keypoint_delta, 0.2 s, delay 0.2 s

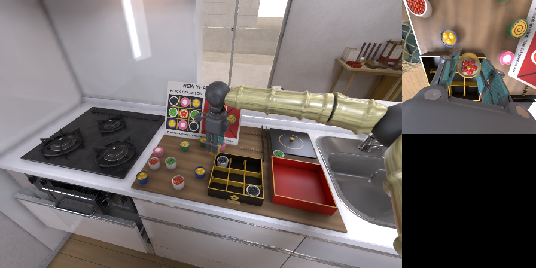R 57 498 566, 0 100 2, 47 -1 88, 48. Base. Camera 653, 0 61 79, 100 0 0

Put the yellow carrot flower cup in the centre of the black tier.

R574515446508499497489501496 B500500500
